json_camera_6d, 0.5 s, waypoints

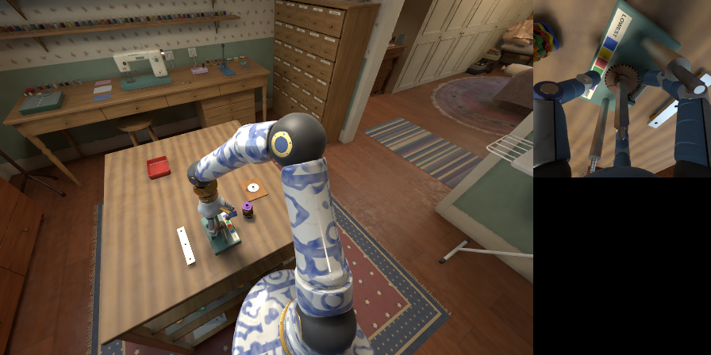R -182 165 743, 0 70 71, -86 36 -35, 62, tips 0 -39 147, 34 19 146, -34 20 146. Base. Camera 719, 0 -70 -72
{"arm": {"position": [-0.182, 0.165, 0.743], "rotation": [0.505, 0.615, -0.606, -0.863, 0.364, -0.351], "gripper": 0.062, "thumb": [0.000, -0.039, 0.147], "index": [0.034, 0.019, 0.146], "middle": [-0.034, 0.020, 0.146]}, "base": [0.000, 0.000, 0.000]}

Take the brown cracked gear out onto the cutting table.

{"arm": {"position": [-0.182, 0.183, 0.763], "rotation": [0.504, 0.618, -0.603, -0.863, 0.365, -0.348], "gripper": 0.062, "thumb": [0.000, -0.039, 0.147], "index": [0.033, 0.020, 0.146], "middle": [-0.034, 0.020, 0.146]}, "base": [0.000, 0.000, 0.000]}
